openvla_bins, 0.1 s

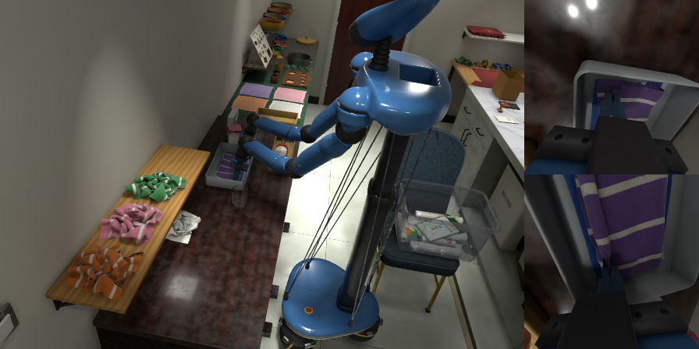R -107 -124 2282, -26 78 57, -96 -29 -5, 3. L -139 18 2074, -26 78 57, -96 -29 -5, 3. Base. Camera 1247, 7 -82 -57

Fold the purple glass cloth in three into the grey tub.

128 128 128 128 128 128 16 128 128 128 128 128 128 0 128 128 128
